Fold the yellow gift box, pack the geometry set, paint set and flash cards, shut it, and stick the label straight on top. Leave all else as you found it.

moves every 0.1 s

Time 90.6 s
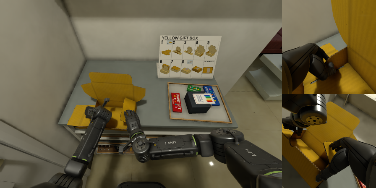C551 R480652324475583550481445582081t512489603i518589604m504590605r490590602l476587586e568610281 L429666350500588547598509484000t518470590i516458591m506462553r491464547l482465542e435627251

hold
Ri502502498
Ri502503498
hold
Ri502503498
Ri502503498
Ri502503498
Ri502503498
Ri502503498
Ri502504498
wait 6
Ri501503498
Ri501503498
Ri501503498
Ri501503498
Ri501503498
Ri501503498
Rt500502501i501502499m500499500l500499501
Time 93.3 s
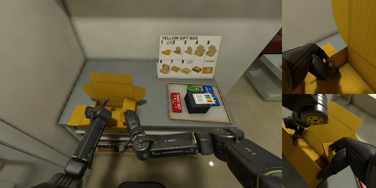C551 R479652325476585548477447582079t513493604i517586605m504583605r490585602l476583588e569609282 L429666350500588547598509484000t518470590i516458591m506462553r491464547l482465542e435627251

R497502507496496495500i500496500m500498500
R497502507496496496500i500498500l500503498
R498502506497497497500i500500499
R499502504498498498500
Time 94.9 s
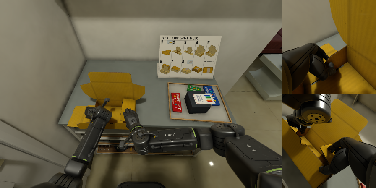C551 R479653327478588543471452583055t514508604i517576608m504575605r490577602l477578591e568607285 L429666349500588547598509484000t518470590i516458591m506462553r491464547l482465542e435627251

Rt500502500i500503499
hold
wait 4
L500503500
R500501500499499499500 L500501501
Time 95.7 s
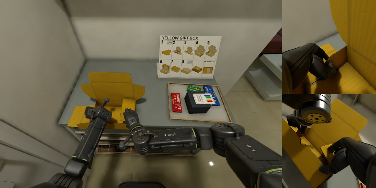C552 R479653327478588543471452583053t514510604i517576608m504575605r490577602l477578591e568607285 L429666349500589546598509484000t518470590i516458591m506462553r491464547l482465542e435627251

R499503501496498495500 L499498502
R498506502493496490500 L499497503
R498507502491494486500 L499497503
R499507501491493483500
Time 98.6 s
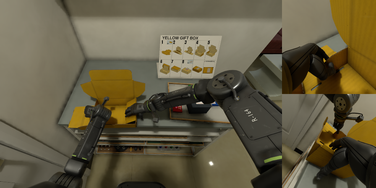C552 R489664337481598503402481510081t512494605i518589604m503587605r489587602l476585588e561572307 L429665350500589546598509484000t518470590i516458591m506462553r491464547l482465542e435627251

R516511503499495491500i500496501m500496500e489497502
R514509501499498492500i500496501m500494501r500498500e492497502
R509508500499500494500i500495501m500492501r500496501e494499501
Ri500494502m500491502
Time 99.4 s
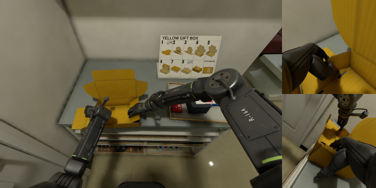C552 R492666338488599501401488507079t512494605i518586605m503587605r490586602l476585588e559571307 L429665350500589546598509483000t517470591i516458592m506462553r491464547l482465542e435627252

R496495495500506503500r500499501
R493492492501512505500i499500500m501497502r500501501l500503498
R492491490502516505500i500501499r500502501
R492492488504520503500i500503499m501499501r500503500
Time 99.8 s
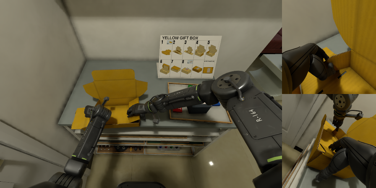C552 R490664336483598504404482520081t513490603i517584606m503585607r490588603l476588586e564572306 L429665350500589546598509483000t517470591i516458592m506462553r491464547l482465542e435627251

R494494487504522502500m501500500r500502499
R494495488505524501500i500505498m500501499
R495496488504524500500m500501499r500501499e518526485
R495496489505524498500m500501499e510524487
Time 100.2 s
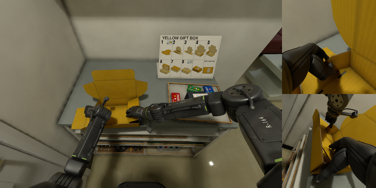C552 R488662333485598514413480544081t512489603i517586605m504588606r490590602l476588585e573579301 L429665350500589546598509483000t517470591i516458592m506462553r491464547l482465542e435627251

R494497490504524496500m500501500e500521491
R493497491503523494500
R492497493502522492500
R491496494500522490500m499499500
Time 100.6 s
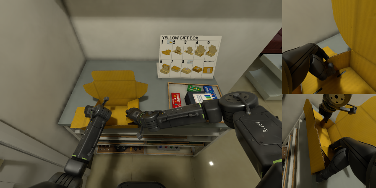C552 R487661330494598519424483563081t512489603i517586605m504590605r490590602l476588585e572585299 L429665350500589546598509483000t517470591i516458592m506462553r491464547l482465542e435627251

R490496496499521488500
R490496497497521486500t502502501
R490496498497520485500m499499500
R492496498497517488500e466497507
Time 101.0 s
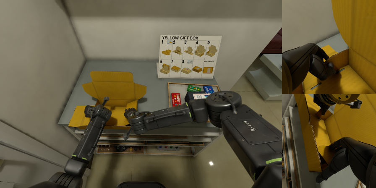C552 R484660330512598516440494580081t511488602i517586605m504590605r490590602l476588585e562587301 L429665350500589546598509484000t517470591i516458591m506462553r491464547l482465542e435627251

R495497498498510492500t503503501e478498504
R497498499499505496500t504504501m498498500e488497503
Rm498497501r499499501
Rt504503501
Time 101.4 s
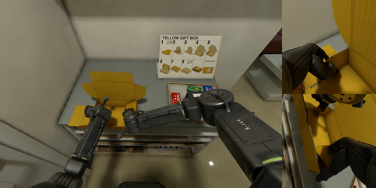C552 R483659329520597513447500585081t512490603i517586605m503591605r490590602l476588585e557586302 L429665350500589546598509484000t517470591i516458591m506462553r491464547l482465542e435627251

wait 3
Rt504503501
hold
Rm500497500
Rt504504501 Lt502483490i504515488
hold
Rt504505501r500500499
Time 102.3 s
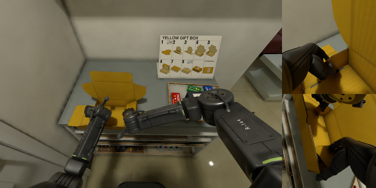C552 R483659329520597513447500585081t513491603i517586605m503590605r489590602l476588585e556586302 L429665350500589546598509484000t517470591i516458591m506462553r491464547l482465542e435627251

Rt503503500
Rt503502500
hold
Rt504501500
Rr500500501
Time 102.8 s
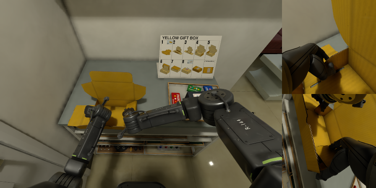C552 R483659329520597513447500585081t515493603i517586605m504589605r489590602l476588585e556586302 L429665350500589546598509484000t517470591i516458591m506462553r491464547l482465542e435627251

Rt502501500m499498501
hold
hold
Rt501501501
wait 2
Rt501501500
Rr500499499
hold
Rm499499501
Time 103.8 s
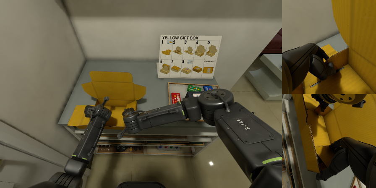C552 R483659329520597513447500585081t514492603i517587605m503589605r489589602l476588585e556586302 L429665350500589546598509484000t517470591i516458591m506462553r491464547l482465542e435627251

Rt501501500r500501500
hold
Rm499499500
Rt501501500
hold
Rm499500500
Rt500501501
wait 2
Rt501501500
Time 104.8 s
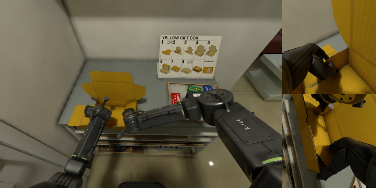C552 R483659329521597513447500585081t513493603i517588605m503590605r489590602l476588585e556586302 L429665350500589546598509484000t517470591i516458591m506462553r491464547l482465542e435627251

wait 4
Rm500500499
hold
Rt500499500i500501500l500501500
Rt498488496m500500501l497506496
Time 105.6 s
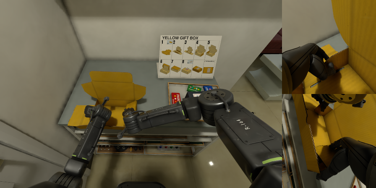C552 R483659329521597513447500585081t513492603i517588605m503590604r489591602l476588585e556586302 L429665350500589546598509484000t517470591i516458591m506462553r491464547l482465542e435627251

Rt498487496
Rt498487495i500499500l498504497
Rt499492496i500499500
hold
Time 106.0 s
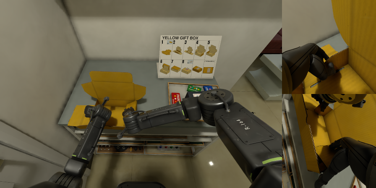C552 R483659329521597513447500585081t511479599i517588605m503591605r489591602l474594582e556586302 L429665350500589546598509484000t517470591i516458591m506462553r491464547l482465542e435627251

hold
hold
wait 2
R499501499500504500500
R497501499501508501500
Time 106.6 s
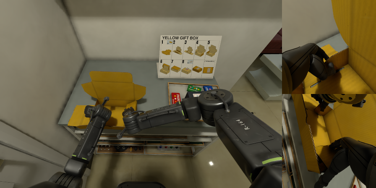C552 R483659329521597513449500586081t511476597i517587604m504591605r489591602l474594582e556586302 L429665350500589546598509484000t517470591i516458591m506462553r491464547l482465542e435627251

R495501498501512501500
R494501498502513501500
R495501498502513501500
R495501498502512501500
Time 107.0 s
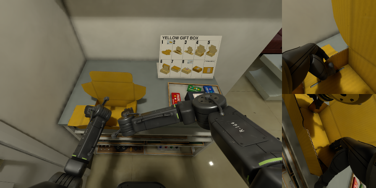C552 R481660329521597512462497592081t511476597i517587604m504591605r490591601l474594582e552589301 L429665350500589546598509484000t517470591i516458591m506462553r491464547l482465542e435627251

R497500498501508500500
R499500498500505500500
R500500499
Rm499498500
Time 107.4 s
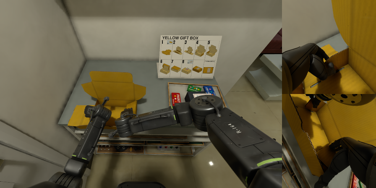C552 R481660328522597511468497595081t511476597i517587604m504591605r490591601l474594582e550590300 L429665350500589546598509484000t517470591i516458591m506462553r491464547l482465542e435627251

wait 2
Rt500501501 Lt502483489i503514489
Rt501510505
Rt502516507
Rt503516505
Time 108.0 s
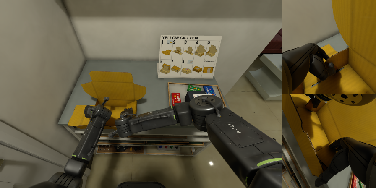C552 R480660329522597511468497595081t511481600i517587604m503591605r490591601l474594582e550591300 L429665350500589546598509484000t518470591i516458591m506462553r491464547l482465542e435627251

Rt502513503
Rt502510501
Rt502508500
Rt502507500
